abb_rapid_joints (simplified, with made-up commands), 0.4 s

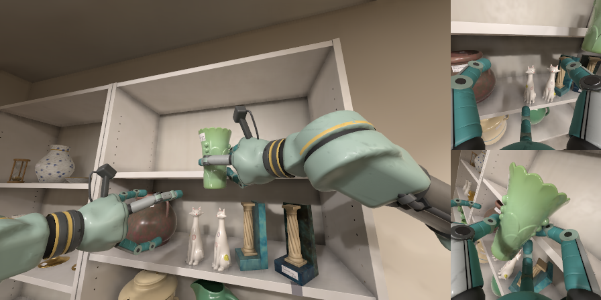R joints 119 16 -56 104 75 -72 169, 458 118 270, 66 75 5, 75 -66 1, 47, tips 0 -53 146, 16 14 143, -15 13 143. L joints 95 63 -28 137 -149 101 -37, 439 277 161, 97 -22 5, -22 -83 51, 126, tips 0 71 147, 62 -36 147, -62 -36 147. Torso joints 500. Camera 107 23 227, 95 24 21, 25 -97 0
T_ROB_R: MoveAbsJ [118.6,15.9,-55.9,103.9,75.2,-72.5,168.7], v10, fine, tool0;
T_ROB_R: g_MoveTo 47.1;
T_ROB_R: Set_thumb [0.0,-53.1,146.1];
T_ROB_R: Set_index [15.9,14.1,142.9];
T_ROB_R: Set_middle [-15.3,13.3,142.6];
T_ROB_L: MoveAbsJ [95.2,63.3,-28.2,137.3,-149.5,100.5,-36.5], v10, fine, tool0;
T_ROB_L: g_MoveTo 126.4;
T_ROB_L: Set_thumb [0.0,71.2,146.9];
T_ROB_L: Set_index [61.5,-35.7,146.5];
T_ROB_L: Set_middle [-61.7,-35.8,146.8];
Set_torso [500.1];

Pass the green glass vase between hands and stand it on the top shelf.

T_ROB_R: MoveAbsJ [124.1,11.5,-51.3,94.2,79.5,-89.8,171.4], v150, fine, tool0;
T_ROB_R: g_MoveTo 31.8;
T_ROB_R: Set_thumb [0.0,-20.5,139.3];
T_ROB_R: Set_index [19.3,-5.5,138.9];
T_ROB_R: Set_middle [-14.8,-6.5,137.4];
T_ROB_L: MoveAbsJ [108.4,60.1,-41.4,137.9,-164.7,120.7,-24.5], v150, fine, tool0;
T_ROB_L: g_MoveTo 129.4;
T_ROB_L: Set_thumb [0.0,72.4,146.9];
T_ROB_L: Set_index [62.7,-36.7,146.5];
T_ROB_L: Set_middle [-62.9,-36.0,146.8];
